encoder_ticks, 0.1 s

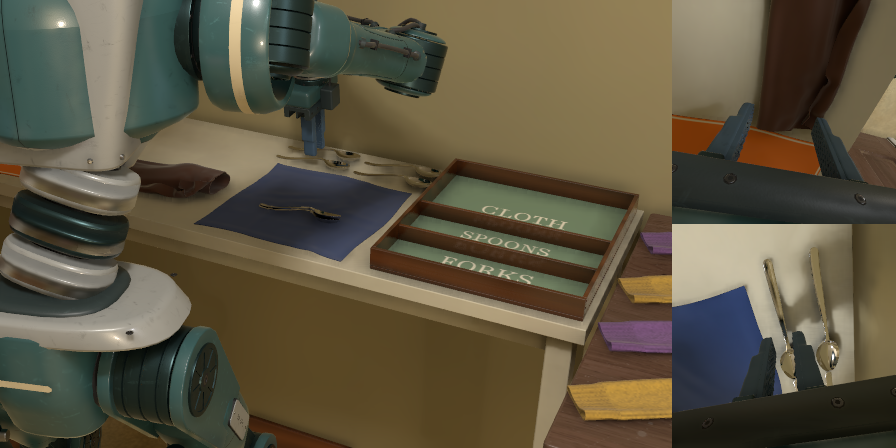R joints 66 28 -77 72 65 -83 -32, 559 -174 39, 8 -3 -100, 96 -26 9, 19. L joints 59 34 -69 94 66 -95 -48, 473 153 67, -1 0 -100, -98 21 1, 60. Torso joints 376. Base. Camera -992 -493 719, 87 16 -46, 18 -98 1
2800,2365,1171,2870,2787,1106,1688,19,2724,2431,1265,3114,2794,972,1504,60,376,0,0,2048

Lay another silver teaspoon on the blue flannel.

2794,2360,1170,2859,2783,1115,1683,19,2724,2431,1265,3114,2794,972,1505,60,376,0,0,2048
